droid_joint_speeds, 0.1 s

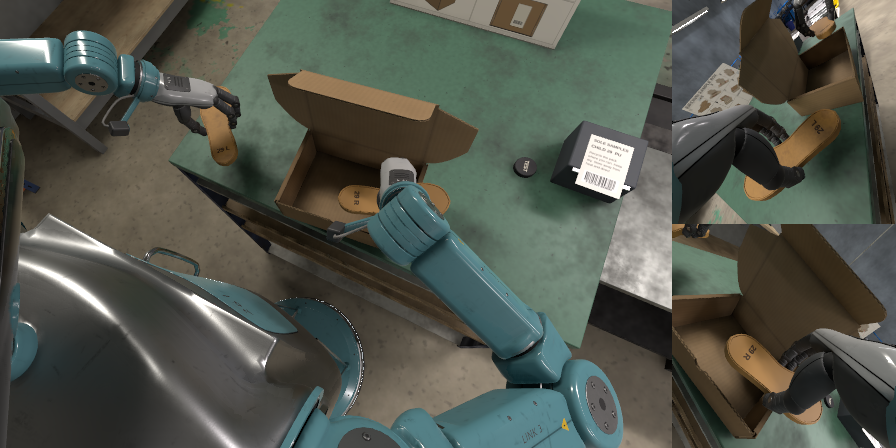R joints 40 43 -48 139 32 -91 49, 391 -138 136, 2 2 -100, 94 33 3, 45, tips 15 16 124, 22 72 125, 4 78 125. L joints 87 77 -100 127 73 -37 7, 402 238 123, 3 -4 -100, -68 74 -5, 45, tips 16 -18 124, 22 -75 125, 4 -80 125. Torso joints 360. Base. Camera 156 -206 707, 26 22 -94, 45 -89 -8

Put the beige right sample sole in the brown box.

[0.26, -1.10, -0.51, -0.52, -0.76, -0.83, 0.57, 0.68, 0.000, 0.000, 0.000, 0.000, 0.000, 0.000, 0.000, 0.000, 0.000, -0.09, -0.02, 0.05, 0.17, -0.61, -0.19, 0.85, 0.69, 0.000, 0.000, 0.000, 0.000, 0.000, 0.000, 0.000, 0.000, 0.000, 0.000, 0.000, 0.000, 0.00]
